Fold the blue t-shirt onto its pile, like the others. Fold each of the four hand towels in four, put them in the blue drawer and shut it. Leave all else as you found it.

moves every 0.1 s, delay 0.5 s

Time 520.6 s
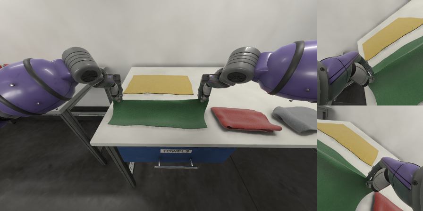C541 R551571349500600505501495600001t516541623i522558625m504557625r488553622e607519271 L455572349500600505499505400003t516460623i521442625m504442624r488445622e398544276 E500540

R502481511502500500500 L499480511502500500500
R501482511502500500500 L499482511502500500500
R501484511502500499500 L499484511503500500500
R501490511502500499500 L499491511
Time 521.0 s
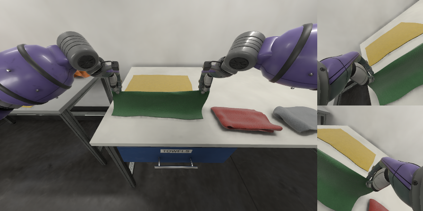C541 R551563353500600508501492600001t516542623i521558625m504557625r488553622e605515272 L454563354500600507499507400002t516460623i521442625m504443625r488446622e400540279 E500540

R501494512502500500500 L500494513502500500500
R501496512 L500495513
R501496513502500500500 L499495512502499500500
R500495512 L499496512502499500500
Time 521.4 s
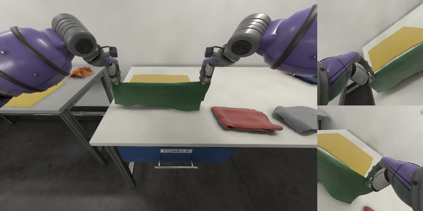C541 R551556358500599510500490599001t516542623i521559625m504557625r488553622e604513273 L454556358500600510499510400002t516460623i521442625m504443624r488448622e401537281 E500540

R500497509502501500500 L499497509
hold
R501500501 L500500501
Re500497499
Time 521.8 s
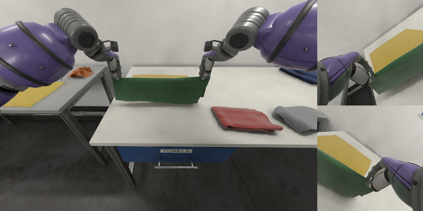C541 R551553364500599513500487599001t516542623i521559625m504557625r488553622e601512276 L454553364500599513499513401002t516460623i521442625m504443625r488448622e405535283 E500540

hold
L499500500
hold
hold
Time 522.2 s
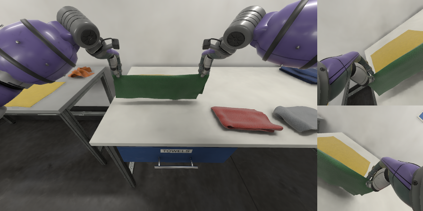C541 R551552366500599514501486599001t516542623i521559625m504557625r488553622e600512277 L454552366500599513500513401002t516460623i521442625m504443625r488448622e406535284 E500540

hold
hold
hold
hold
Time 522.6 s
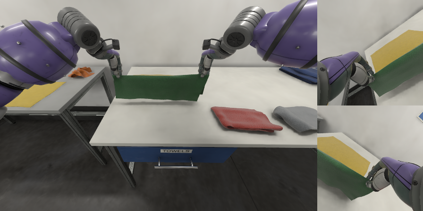C541 R551552366500599514501486599001t516542623i521559625m504557625r488553622e600512277 L454552367500599514500514401002t516460623i521442625m504443625r488448622e406535284 E500540

hold
hold
hold
hold
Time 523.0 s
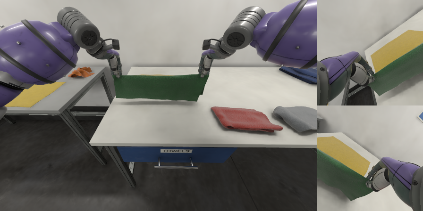C541 R551552366500599514501486599001t516542623i521559625m504557625r488553622e600512277 L454552367500599514500514401002t516460623i521442625m504443625r488448622e406535284 E500540

hold
hold
hold
hold
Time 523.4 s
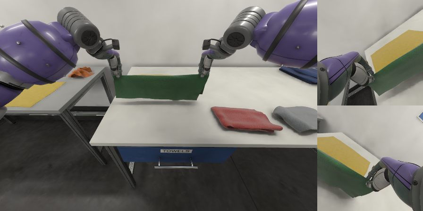C541 R551552366500599514501486599001t516542623i521559625m504557625r488553622e600512277 L454552367500599514500514401002t516460623i521442625m504443625r488448622e406535284 E500540

hold
hold
hold
hold
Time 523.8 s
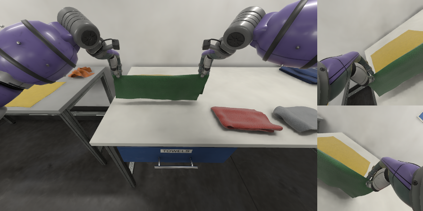C541 R551552366500599514501486599001t516542623i521559625m504557625r488553622e600512277 L454552367500599514500514401002t516460623i521442625m504443625r488448622e406535284 E500540

hold
hold
hold
hold
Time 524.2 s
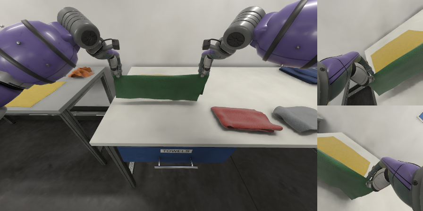C541 R551552366500599514501486599001t516542623i521559625m504557625r488553622e600512277 L454552367500599514500514401002t516460623i521442625m504443625r488448622e406535284 E500540

hold
hold
hold
hold
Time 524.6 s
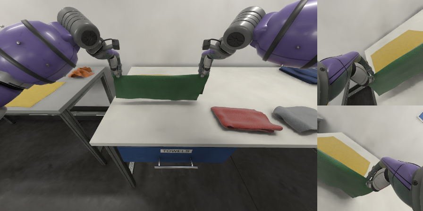C541 R551552366500599514501486599001t516542623i521559625m504557625r488553622e600512277 L454552367500599514500514401002t516460623i521442625m504443625r488448622e406535284 E500540

hold
hold
hold
hold
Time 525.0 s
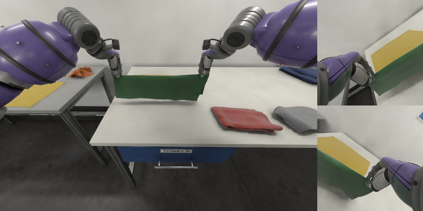C541 R551552366500599514501486599001t516542623i521559625m504557625r488553622e600512277 L454552367500599514500514401002t516460623i521442625m504443625r488448622e406535284 E500540

hold
hold
hold
hold
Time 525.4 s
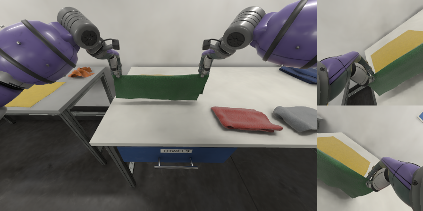C541 R551552366500599514501486599001t516542623i521559625m504557625r488553622e600512277 L454552367500599514500514401002t516460623i521442625m504443625r488448622e406535284 E500540

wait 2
R500505499501500500500 L500505498501500500500
R500511497 L500511497502500500500
R500514496502500500500 L500514496503500500500
R500513496503500500500 L501513496503500500500
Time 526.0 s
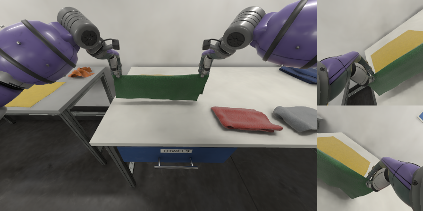C541 R551552366500599514501486599001t516542623i521559625m504557625r488553622e600512277 L454552367500599514500514401002t516460623i521442625m504443625r488448622e406535284 E500540

R500513496 L500513496
R500513496502500500500 L500513496502500500500
R500514496502500500500 L500514496503500500500
R499513495503500500500 L501513495503500500500
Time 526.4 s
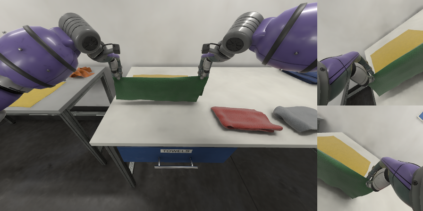C541 R551555365500599516501484599001t516542623i521559625m504557625r488553622e601514276 L454556366500599516500516401002t516460623i521442625m504443625r488448622e404538283 E500540

R499511491504500500500e507504494 L500512491503500500500
R500511487504500500500e510505491 L500511488504500500500
R500511485504499500500e510507491 L500511485504500500500
R500511485504500500500e510508491 L500511485504500500500
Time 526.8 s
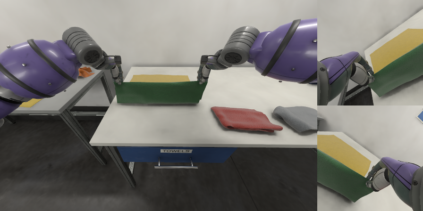C541 R551561364500598519501481598001t516542623i521559625m504557625r488553622e603517275 L455561364500598520500520402002t516460623i521442625m504443625r488448622e402541280 E500540

R499511486505500500500e508506492 L500511486505500500500
R499512485505500500500 L500511485505500500500
R500511485504500500500 L501510485504500500500e491503489
R500510486504500500500 L500510486504500500500
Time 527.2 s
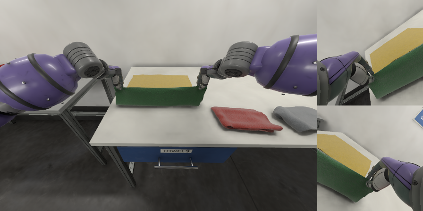C540 R551566359500597525501475597001t516542623i521559625m504557625r488553622e607520272 L455566360500597525500525403002t516460623i521442625m504443625r488448622e398545276 E500540

R500511486505500500500 L500512485504500500500
R500512485505500500500 L500512485504500500500
R500511485504500500500 L500511485505500500500
R500511485504500500500 L500511485505501500500
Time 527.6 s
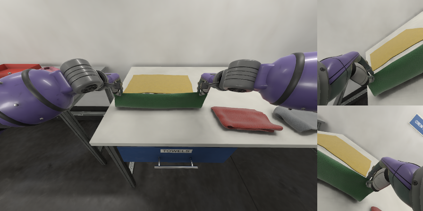C541 R550570353500595532501468595001t516542623i521559625m504557625r488553622e610522268 L455570354500595532500532405002t516460623i521442626m504443625r488448622e394547271 E500540

R500511485505500500500 L500511485504500500500
R500511484505500500500 L500511485504500500500
R500512484504500500500 L500511484505500500500
R500511485504500500500 L500511485505500500500
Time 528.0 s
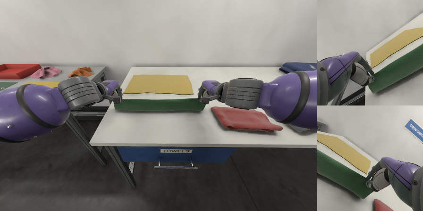C541 R550574348500593538501462592001t516542622i521559625m504557625r488553622e613526266 L455575348500593538500538407002t516459623i521442626m504443625r488448622e391549267 E500540

R500511485505500500500 L500511485504500500500
R500511485505500500500 L500511485504500500500
R500509487503500500500 L500509487503500500500
R500507489502500500500e501503497 L499507489502500500500
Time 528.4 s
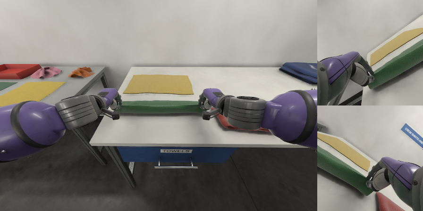C541 R550580341500589545501455589001t516542622i521559625m504557625r488553622e615531262 L455580341500589545499545411002t516459623i521442626m504443625r488448622e388553261 E500540

R500506490e502501497 L500506490502500500500
R500505491501500500500e502501497 L500506490
R500506490501500500500 L500506491501500500500
R500505491502500500500 L500505491501500500500
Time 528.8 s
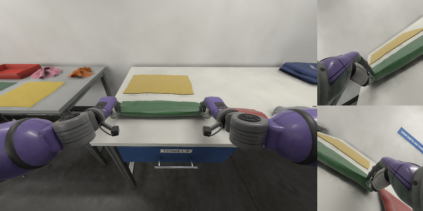C540 R550584335500586551501449586001t516543622i521559625m504557625r488553622e617535259 L455584335500586550499550414002t516459623i521442626m504443625r488448622e386555256 E500540

R500504494 L500503494
hold
hold
hold
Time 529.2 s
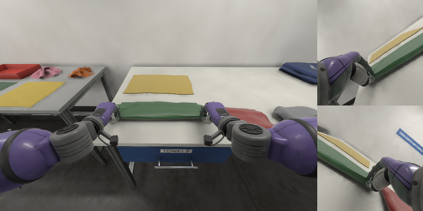C541 R550586331500585552501448585001t516543622i521559625m504557625r488553622e618536258 L455586331500585552499552415002t516459623i521442626m504443625r488448622e385556253 E500540

hold
Rt500510497i499489497 L500500499t501489496
R500500499t500508497i499490497 Lt500491497i500509497m500503499
Rt500504499i499492498m500497499r500501500 L500500499t500494498i500507497m500502499r500498500
R500500498t499497501i500497499m500501500r499505500 L500500498t499502500i500502499m500499500r500494500
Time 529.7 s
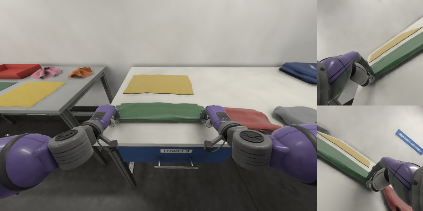C541 R550587329500585553501447585001t516543622i521559625m504557625r488553622e618537257 L455587330500585553499553415002t516459623i521442626m504443625r488448622e385557252 E500540

R500499498t499491501i500502499m500504500r500508500 Lt499508501i500497499m500496500r500493499
R500499498t499492501i500501499m500503500r500506500 L500500498i500498500m500497500r500493499
Rt499488501i500507500m500506500r500508500 Lt499511501i500493500m500494500r500492500
R500500499t500495500i500503500m500502500r500503500 L500499498t500505501i500496501m500497501r500496500
R500500498t500494500i500506500m500506500r500507500 Lt500506500i500494500m500494500r500494500
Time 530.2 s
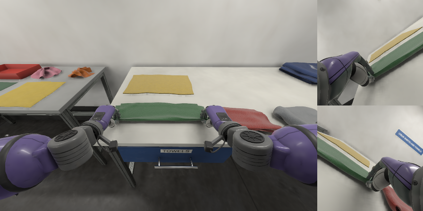C541 R550587329500585553501447585002t516541623i521559626m504557625r488554622e618537257 L455587329500585553499553415003t516460623i521442625m504442625r488445622e385557252 E500540

Rt500499500i500502500m500502500r500503500 L499500499t500502500i500498500m500497500r500497500
R500500498t500495500i500506500m500506500r500506500 L499500499t500505500i500495500m500495500r500494500
R500499498499500500500t500497500i500503500m500503500r500502500 L500499498t500502500i500498500m500498500r500498500
R501495499497500500500t500495500i500505500m500505500r500505500 L499495499497500500500t500505500i500495500m500496500r500495500
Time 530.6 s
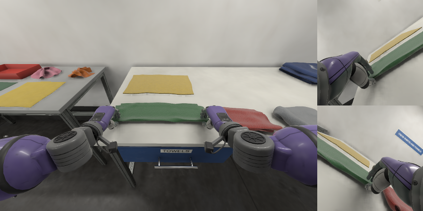C541 R550587328500585553501447585016t515531624i521562625m504562625r488562622e618537257 L455587328500585553499553415017t515469624i521438625m504438625r488437621e385557252 E500540

R501491500494500500500t500498500i500502500m500502500r500502500 L498491500494500500500t500502500i500498500m500498500r500498500
R502489500492500500500t500496500i500504500m500504500r500504500 L498489500493500500500t500504500i500496500m500496500r500496500e499488506
R502488500492500500500 L498489500492500500500r500498500e499486507
R501489500492500500500t500496500i500504500m500504500r500504500 L498489500492500500500t500504500i500496500m500496500r500496500
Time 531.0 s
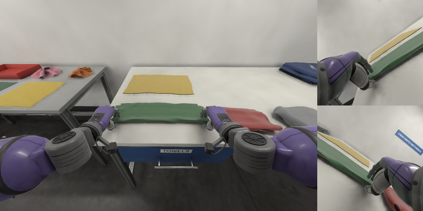C541 R550587327500585553501447585027t515526624i521568625m504568625r488568622e618537256 L455587328500585553499553415027t515474624i521432625m504432625r488431621e384556251 E500540

R502489501492499500500 L498488500492500500500t500502500i500498500m500498500r500498500
R504488503493497500500t500497500i500503500m500503500r500503500 L498489503493504501500t500504500i500497500m500497500r500497500
R507486506495496499500t500497500r500502500 L498489506495508501500
R508486507495495499500 L497489508495510501500t500503500i500497500m500497500r500497500
